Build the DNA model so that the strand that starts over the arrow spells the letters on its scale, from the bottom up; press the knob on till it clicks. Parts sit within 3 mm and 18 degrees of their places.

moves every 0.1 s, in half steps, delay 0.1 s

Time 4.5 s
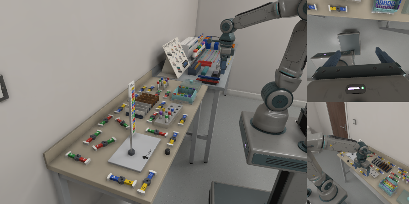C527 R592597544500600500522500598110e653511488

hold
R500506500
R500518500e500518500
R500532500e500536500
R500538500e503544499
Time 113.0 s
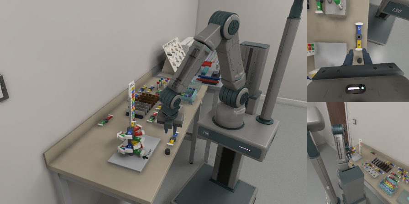C527 R521650470510594533596500472028e564527479

R505530516
R502512507500502500500
hold
hold
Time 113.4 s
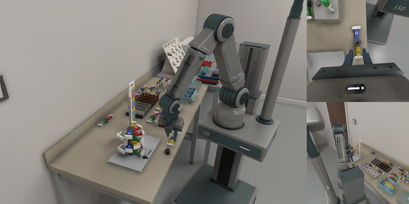C527 R523657475513594532594499466028e560530477

hold
R498510499
R499524497
R501538498
R500544500
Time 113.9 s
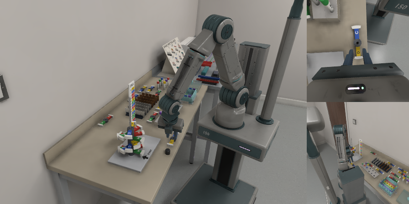C527 R523660475513594532594499466028e558531476

R500536500
R500522500
hold
hold
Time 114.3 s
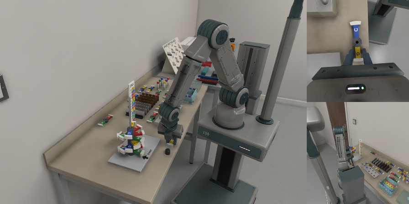C527 R523667475513594532594499465028e554535472

R500500500500500500472
hold
hold
hold
hold
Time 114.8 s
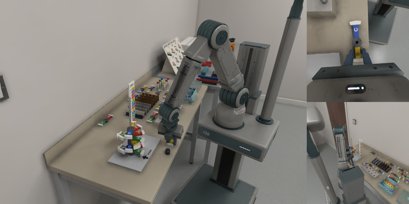C527 R523667475513594532594499465014e554535472

hold
R500498500
R500484500
R498464499
R491438495500494500500
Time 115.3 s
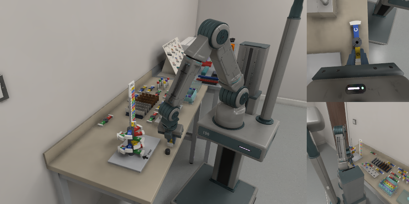C527 R523665475513594532594499465014e554534472

R481418487500486500500
R471404479500478500500e543468540
R464400475500472500500
R460400474500470500500
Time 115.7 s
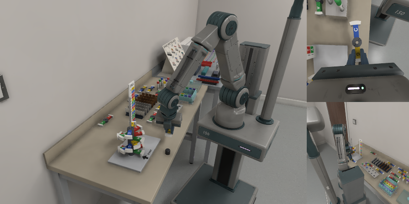C527 R518648471509594533597499477014e563528479

R459402473500466500500
R455404470500464500500
R453406469500464500500
R452406467502464501500
